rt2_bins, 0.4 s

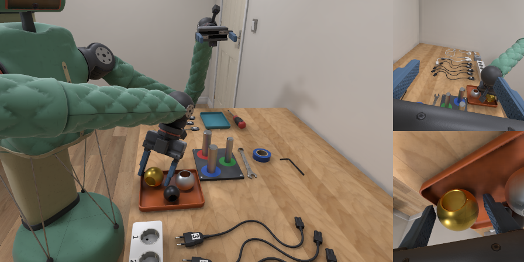R 640 -68 33, -6 -47 -88, 96 22 -19, 70. L 614 341 363, 62 -78 -7, -78 -62 -7, 110. Camera 1006 -511 481, -42 78 -46, 87 49 5

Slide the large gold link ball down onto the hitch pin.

0 128 128 128 129 128 128 185 128 128 128 128 128 128 0
